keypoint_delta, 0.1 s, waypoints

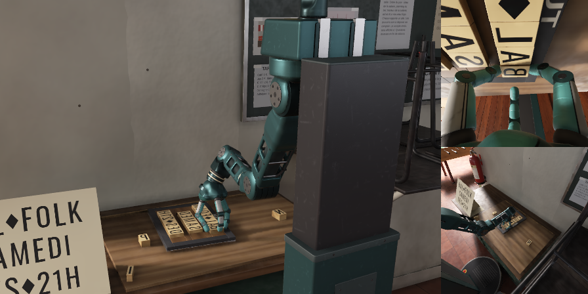R -7 711 1478, 12 93 -34, 97 -19 -16, 50, tips 0 -34 152, 31 18 152, -26 15 151. Base. Camera 765, 0 28 96, 100 -1 0

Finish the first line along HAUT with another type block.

R500500500496500502504498500t500499500i502501500m498501500 B500500500
